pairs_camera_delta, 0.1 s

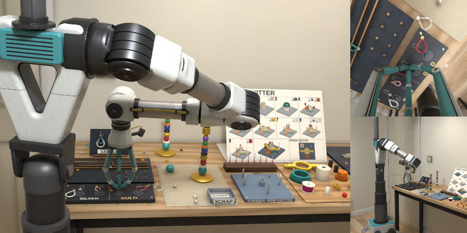R -183 225 1404, -7 94 33, 18 34 -92, 6, tips 0 -9 199, 8 4 199, -8 5 199. Base. Camera 720, 7 -94 -33

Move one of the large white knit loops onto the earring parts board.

position x=+0 y=+0 z=+0 grip=+5 thumb thumb_x=+0 thumb_y=-2 thumb_z=+0 index index_x=+2 index_y=+2 index_z=+0 middle middle_x=-1 middle_y=+0 middle_z=+0 | base forward=+0 left=+0 turn_left=+0.0
